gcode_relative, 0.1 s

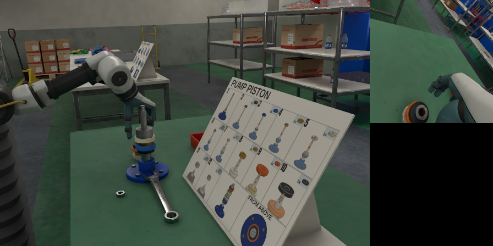R 505 -158 889, -1 1 -100, 81 59 0, 71, tips 15 4 124, 24 90 125, 6 90 125, -10 41 66, -21 39 60. Base. Camera 241 -1144 1209, 38 88 -29, 91 -40 -4

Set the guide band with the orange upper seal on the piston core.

G91 G1 X-0.1 Y0.2 Z-7.9
